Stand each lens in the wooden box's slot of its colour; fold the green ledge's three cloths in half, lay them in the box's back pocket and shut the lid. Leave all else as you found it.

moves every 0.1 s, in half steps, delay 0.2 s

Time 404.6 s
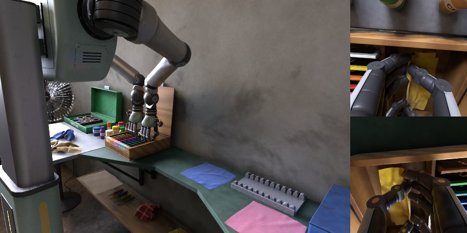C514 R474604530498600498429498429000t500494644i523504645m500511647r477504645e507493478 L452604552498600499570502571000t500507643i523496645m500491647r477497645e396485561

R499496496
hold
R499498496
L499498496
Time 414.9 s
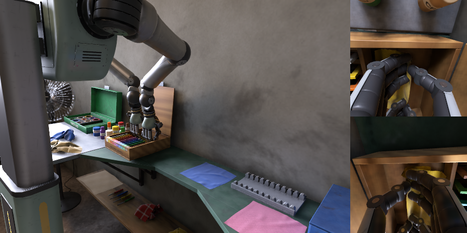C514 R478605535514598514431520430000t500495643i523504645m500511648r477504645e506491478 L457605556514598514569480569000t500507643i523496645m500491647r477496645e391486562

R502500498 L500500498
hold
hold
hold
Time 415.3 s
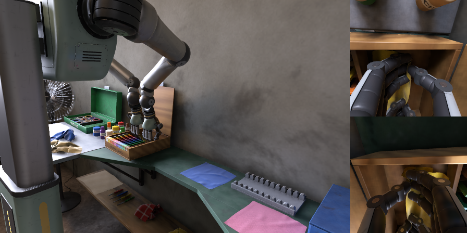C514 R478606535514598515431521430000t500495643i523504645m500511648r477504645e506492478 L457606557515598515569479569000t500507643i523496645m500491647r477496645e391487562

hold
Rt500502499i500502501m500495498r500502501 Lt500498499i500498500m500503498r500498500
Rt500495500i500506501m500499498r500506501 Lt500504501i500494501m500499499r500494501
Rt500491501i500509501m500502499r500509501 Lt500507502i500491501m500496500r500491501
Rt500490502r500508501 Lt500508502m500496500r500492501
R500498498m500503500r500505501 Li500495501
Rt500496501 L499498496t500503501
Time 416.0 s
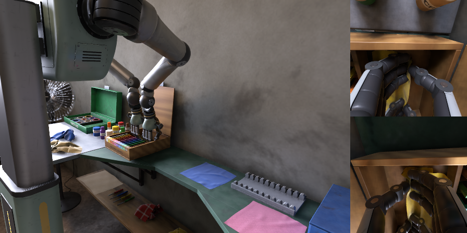C514 R479606535514598515431521430001t500492643i523509646m500511646r477509646e506492478 L457606557515598515569479569002t500509643i523491646m500490646r477492646e391487562

R499496496502500498500 L499496496502500500500
R499494494503500495500 L497496495503500497500
R497492495505500495500 L497492495505500495500
R495490495507500494500 L496490493507500494500
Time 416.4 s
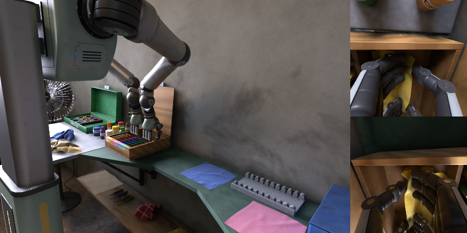C514 R479606535515598515431521431011t500485645i523513646m500513646r477513647e506492478 L457606557515598515569478569010t500515645i523487647m500487647r477487646e391487562

R497490497510502492500 L497490495510500492500
R499490496510502490500 L497490497510500490500
R499490496510500488500 L499492496510500490500
R502490498512500489500 L502492498512500489500
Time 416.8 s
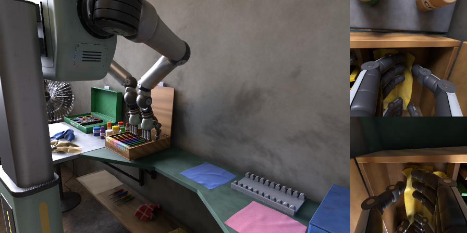C514 R478605535520596520432529432011t500485645i523513646m500513646r477513647e506491478 L457604556520596520568472568011t500515645i523487647m500487647r477487646e388487562

R504494501510500492500e501510496 L504494501510498490500
R507496505509500492500 L507494505509500492500
R508498507507500492500 L508496507507500492500
R508500507507500492500 L508500507507500492500
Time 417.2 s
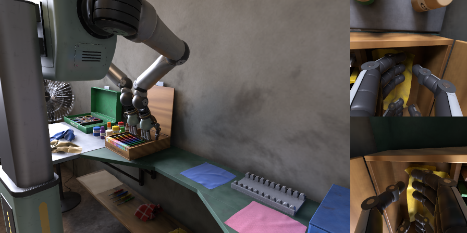C514 R479603535527592528435539435011t500485645i523513646m500513646r477513647e505492478 L457603557527592528565461566011t500515645i523487647m500487647r477487646e385487563

R507500505505500495500 L508502507505500495500
R509502504503500497500 L509500506503500497500
R511502506e501514496 L509502504
R509504506502500498500e506518491 L509504504502500500500
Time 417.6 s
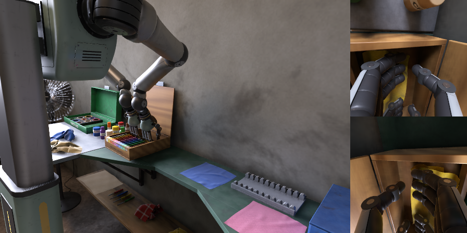C514 R480603537532589531437545437011t500485645i523513646m500513646r477513647e504493479 L459603559531589532563455564011t500515645i523487647m500487647r477487646e384488563

R507504503e504520491 L507502503
R505502503502500500500e505512493 L505502503502500498500
R504500501 L504500501
R502500500 L502500500
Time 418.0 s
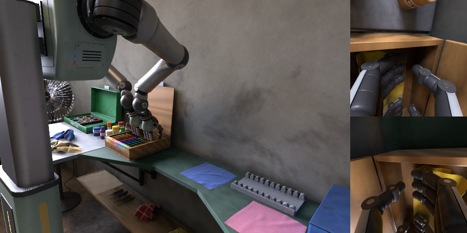C514 R482604539533589532438546437011t500485645i523513646m500513646r477513647e505496477 L461604560532589533563454563011t500515645i523487647m500487647r477487646e385489562

hold
hold
hold
hold
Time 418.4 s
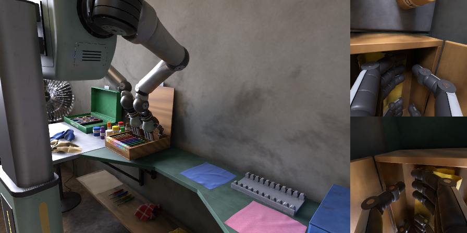C514 R483605540533588533438547437011t500485645i523513646m500513646r477513647e505497477 L461604561533588533562453563011t500515645i523487647m500487647r477487646e385489562

R499490496 L502490498
R499482496 L500482498500500502500
R499472494498500502500 L499472496498500502500
R496466493497498505500 L499466494497500503500
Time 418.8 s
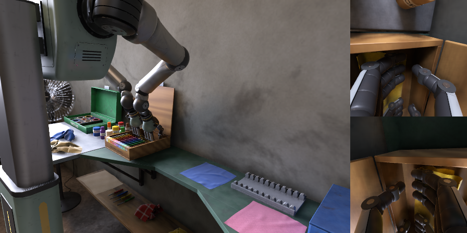C514 R483604539533588533438547437011t500485645i523513646m500513646r477513647e505496477 L461604561533588533562453563011t500515645i523487647m500487647r477487646e385489562

R492460490493498508500 L494460491493500508500
R489458486490500510500 L489458488490500510500
R488460482486500513500 L486460484486500513500
R484462481483500516500 L484462481485500515500
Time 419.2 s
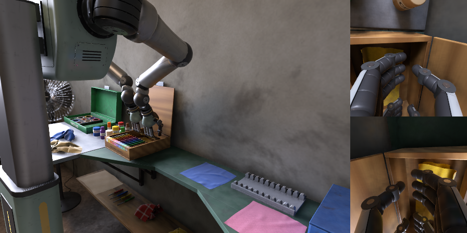C514 R481597538530590531437543436011t500485645i523513646m500513646r477513647e508492476 L461597560530590531564457564011t500515645i523487647m500487647r477487646e384485563

R481464479483500516500 L483462479483500518500
R483464479483500516500 L481464479483500518500e517466503
R483462479483500516500 L481464479483500518500e518470500
R481462479483500516500e505470503 L481462479485500517500e515474501
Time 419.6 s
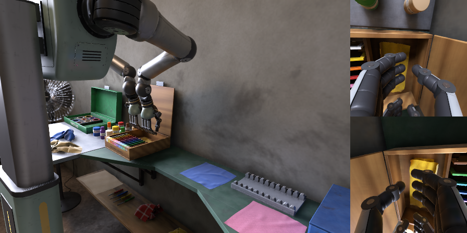C514 R478589534520596520433528432011t500485645i523513646m500513646r477513647e512487476 L457589556520596520568472568011t500515645i523487647m500487647r477487646e384478564

R484470481486500513500e501466506 L484468481487500515500
R486474484488500511500e501474504 L486474484488500513500
R491480488491500508500 L491480488491500508500
R494486491495500505500 L496486491493500506500
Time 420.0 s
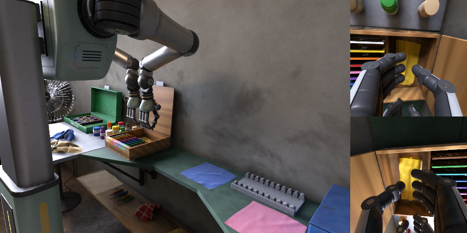C514 R474582530509599509430512429011t500485645i523513646m500513646r477513647e514482476 L453582552509599509570488570011t500515645i523487647m500487647r477487646e386472564

L499492494
R499498496498500502500
hold
hold
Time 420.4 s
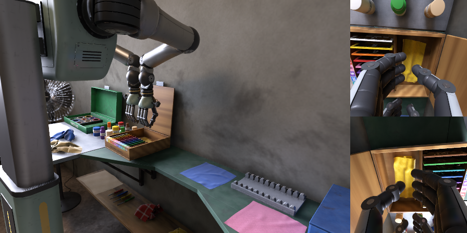C514 R472579529504600504430506429011t500485645i523513646m500513646r477513647e514480476 L451579551504600504570494571011t500515645i523487647m500487647r477487646e387471564

B500499500
B499492500
B498480500
B497466500
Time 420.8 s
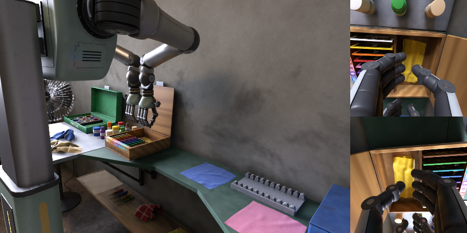C514 R472579529504600504430505429011t500485645i523513646m500513646r477513647e514480476 L451579550504600504570494571011t500515645i523487647m500487647r477487646e387471564

B496454500
B495445500
R505498493 B494441500
B494441500
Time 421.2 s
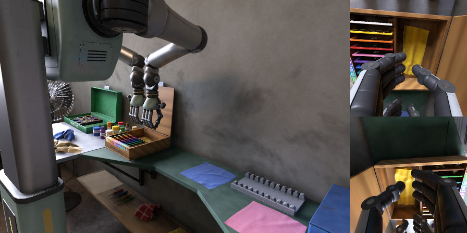C514 R481579520504600503430505429011t500485645i523513646m500513646r477513647e525480466 L460579541504600503570494571011t500515645i523487647m500487647r477487646e397471555

B495445500
B496451500
B496459500
B497472500
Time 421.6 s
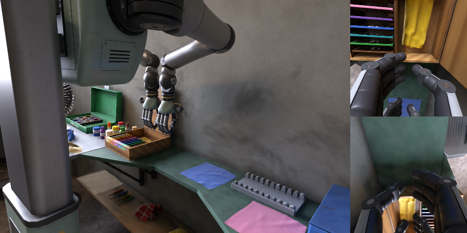C514 R500579500503600504430505429011t500485645i523513646m500513646r477513647e542480448 L480578522504600504571494571011t500515645i523487647m500487647r477487646e414471537

B499487499
L493500504500500500500
hold
hold
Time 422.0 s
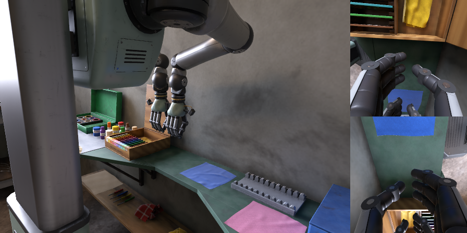C514 R510579491503600504430505429011t500485645i523513646m500513646r477513647e551480439 L489578512504600504571494571011t500515645i523487647m500487647r477487646e424471527

hold
hold
hold
hold
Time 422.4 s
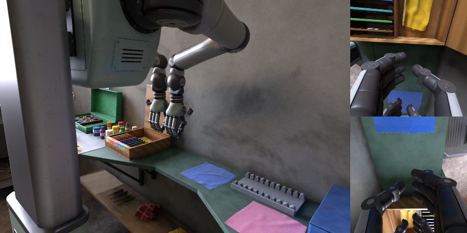C514 R508579493504600503430505429011t500485645i523513646m500513646r477513647e551480439 L488579514504600504570495571011t500515645i523487647m500487647r477487646e424471528

hold
hold
R508500490i500501500m500501500r500501500 L508500490r500499500
R520502477t500496500i500504500m500504500r500504500 L520502477t500504500i500496500m500496500r500496500
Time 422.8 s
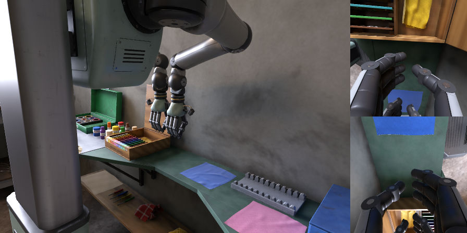C514 R509579492503600504430505429011t500485645i523513646m500513646r477513647e551480439 L488579514504600504571495571011t500515645i523487647m500487647r477487646e424471528

R532506467500502502500t500492500i500508500m500508500r500508500 L532504467500502502500t500507500i500493500m500493500r500492500
R540508459498502502500t500489500i500510500m500510500r500511500 L542506458498502502500t500511500i500490500m500490500r500490500
R549510451498502502500i500509500m500509500 L551510450i500491500m500491500r500491500
R554510446498502502500 L553512444498502500500t500507500
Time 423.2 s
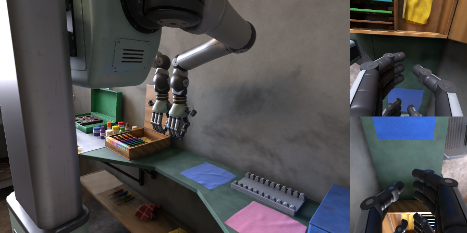C514 R513580488503600504429505429017t500482645i523516646m500517646r477516647e556480436 L492580510503600504571495570016t500517645i523484647m500484647r477484646e429472527

R555510443498502500500 L553510444498504502500
R555512441498504500500m500501500 L555510443
R557512441498504502500 L557510443498502500500e575514468
R557512443498502502500 L557512443498502500500
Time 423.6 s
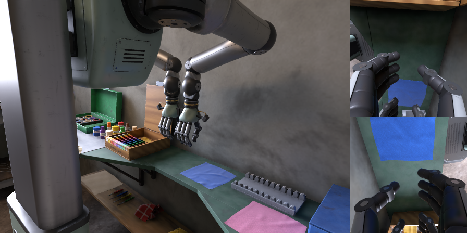C514 R524583477502600502428503430034t500474645i523525646m500525646r477525647e567481426 L503582499502600502572497569033t500526645i523476647m500475647r477475646e443475523

R555516443498502502500 L555514443498502502500
R554520446496504501500e534502448 L553518444498504502500
R552526448e528504451 L552526448498504500500
R547532453498502502500e524508452 L547534453498502500500
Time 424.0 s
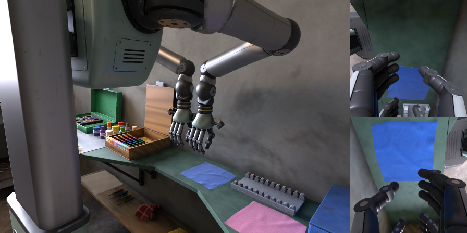C514 R537586465500600501427501432034t500473645i523525646m500525646r477525647e577482413 L516585487500600501573500568034t500527645i523475647m500475647r477475646e458479516

R538536459498502502500 L541536461
R530530469 L531530471500502500500
R520524479 L519524482
R512516487498502500500 L510514490
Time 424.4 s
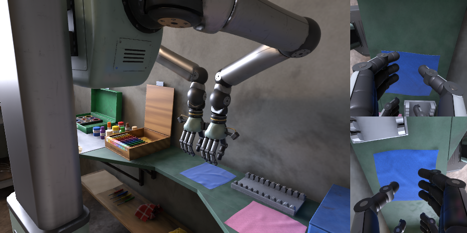C514 R547593454499600499425499434034t500473645i523525646m500525646r477525647e583484403 L527592477499600499574501567034t500527645i523475647m500475647r477475646e470485506

R503506493 L503506495
hold
L498498498
R498498500
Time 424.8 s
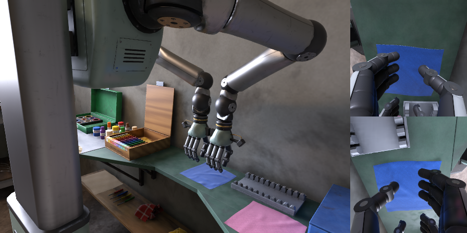C514 R551597451498600498425498434034t500473645i523525646m500525646r477525647e584486399 L531596474499600499575501566034t500527645i523475647m500475647r477475646e474488502

L498500498
R498504498 L498504498498500500500
R498508498 L498508500
R498514498 L498514500
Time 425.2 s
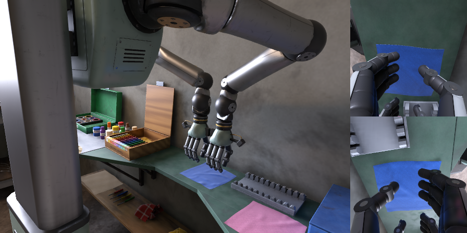C514 R551597451498600499425498434034t500473645i523525646m500525646r477525647e584486399 L531597474499600499575501566034t500527645i523475647m500475647r477475646e474488502

R498518498 L498518498
R498520498502500500500 L496518499
R500520498 L496520499
R499520496 L496520499
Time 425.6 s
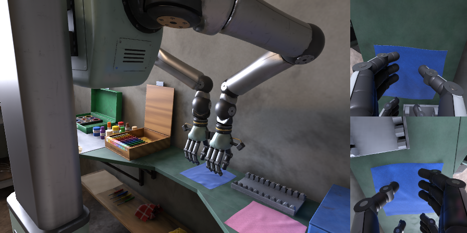C514 R551601451498600498425498434034t500473645i523525646m500525646r477525647e583488400 L531600474498600498575502566034t500527645i523475647m500475647r477475646e474490501

R497520497 L498520498
R498520498 L498520498
R498518498 L498518498
R497514497 L498514498500502500500
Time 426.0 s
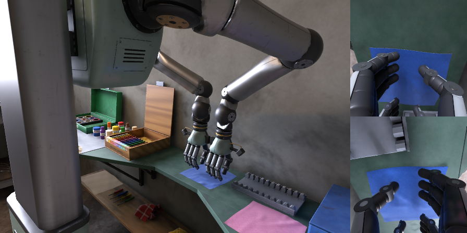C514 R551606450498600499425498434034t500473645i523525646m500525646r477525647e583490399 L531605474498600499575502566034t500527645i523475647m500475647r477475646e475493499

R498508498 L498508498
R498504500
L496500501
hold
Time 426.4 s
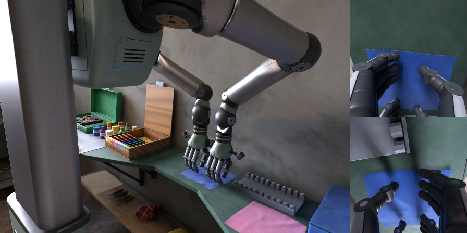C514 R551609450498600499425498434034t500473645i523525646m500525646r477525647e582492400 L531608473498600499576502565034t500527645i523475647m500475647r477475646e475495498

hold
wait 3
R496496501 L496498501
hold
hold
